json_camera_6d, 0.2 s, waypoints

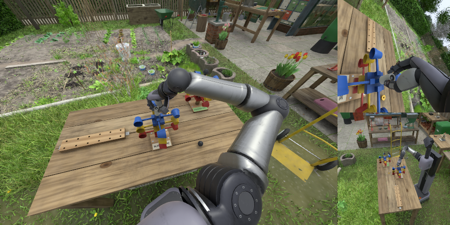R -56 -15 497, 3 62 79, -86 -39 33, 15, tips 12 25 105, 20 51 105, 5 54 105, -8 36 47. Base. Head -33 50. Camera 646, 0 -64 -77
{"arm": {"position": [-0.056, -0.015, 0.497], "rotation": [-0.510, 0.687, -0.518, -0.860, -0.386, 0.334], "gripper": 0.015, "thumb": [0.012, 0.025, 0.105], "index": [0.020, 0.051, 0.105], "middle": [0.005, 0.054, 0.105], "ring": [-0.008, 0.036, 0.047]}, "base": [0.000, 0.000, 0.000], "head": [-0.576, 0.871]}

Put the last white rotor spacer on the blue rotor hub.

{"arm": {"position": [-0.056, -0.011, 0.501], "rotation": [-0.509, 0.688, -0.518, -0.860, -0.386, 0.333], "gripper": 0.000, "thumb": [0.014, 0.039, 0.101], "index": [0.019, 0.046, 0.103], "middle": [0.005, 0.046, 0.102], "ring": [-0.008, 0.036, 0.047]}, "base": [0.000, 0.000, 0.000], "head": [-0.573, 0.871]}
